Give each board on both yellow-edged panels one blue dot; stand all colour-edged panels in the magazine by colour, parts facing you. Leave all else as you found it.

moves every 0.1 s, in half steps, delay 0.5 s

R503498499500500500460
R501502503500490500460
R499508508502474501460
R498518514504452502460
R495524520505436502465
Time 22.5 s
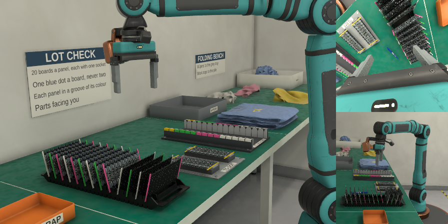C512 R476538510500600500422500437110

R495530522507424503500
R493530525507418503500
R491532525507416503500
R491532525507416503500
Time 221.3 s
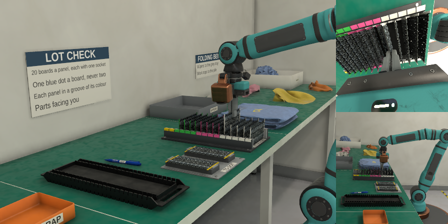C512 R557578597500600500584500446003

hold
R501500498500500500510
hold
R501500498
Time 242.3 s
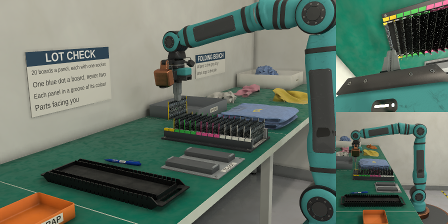C512 R507568629500600500584500446000

hold
hold
R501516498
R500534500
R500548500
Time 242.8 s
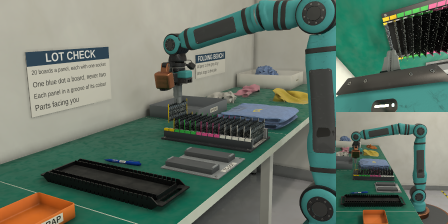C512 R507569629499600500584500446000

R500552500
R503554499
R503552499
R503538499
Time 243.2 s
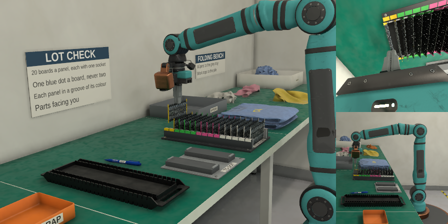C512 R506570629499600500584500446000

hold
hold
hold
hold
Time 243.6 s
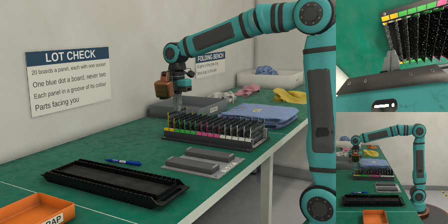C512 R506580630500600500584500446000

R501498498500500500513
hold
hold
hold
R502498501
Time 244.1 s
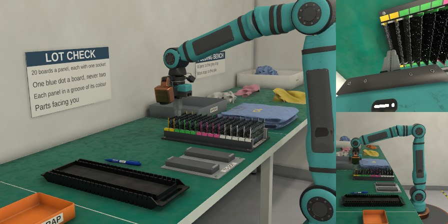C512 R506583630500600500584500446000

hold
R502488501
R503468499
R503444499
R503424499
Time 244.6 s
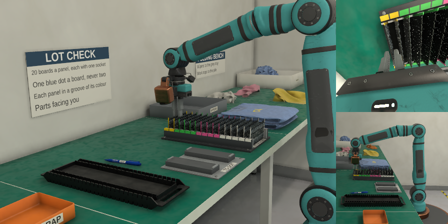C512 R506583629500600500584500446013

R503426499
hold
R501474498
hold
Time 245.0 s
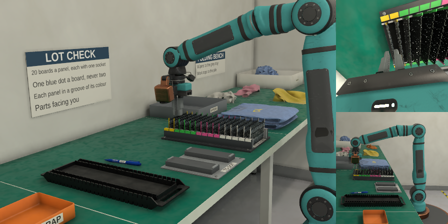C512 R506581630500600500584500446013

hold
hold
R502468501500500500540
R502438501500500500540
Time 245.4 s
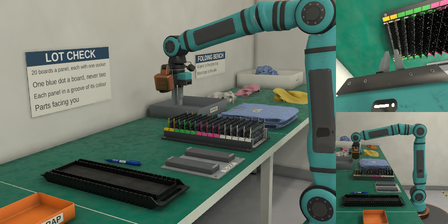C512 R506571630500600500584500446013

R502398501500500500540
R503378499500500500540
R503380499500500500540
R503398499500500500533
R503434499
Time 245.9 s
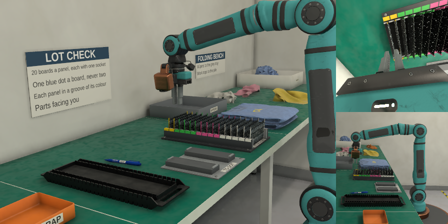C512 R506569630500600500584500446028

R503464499
hold
hold
hold
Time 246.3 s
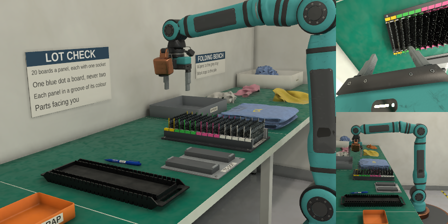C512 R506551630500600500584500446106

hold
hold
hold
hold
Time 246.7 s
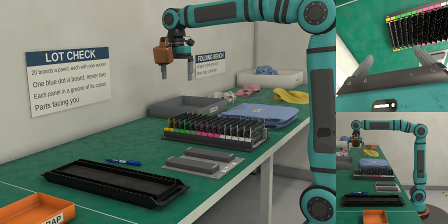C512 R506545630500600500584500446110

hold
hold
hold
hold
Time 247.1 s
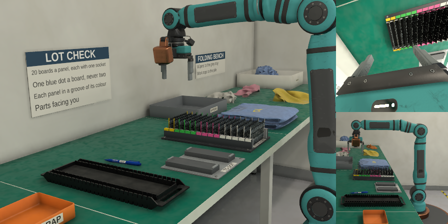C512 R506545630500600500584500446110

hold
hold
hold
hold
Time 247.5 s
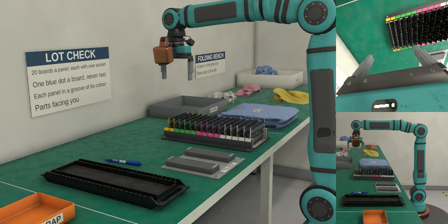C512 R506545630500600500584500446110

done
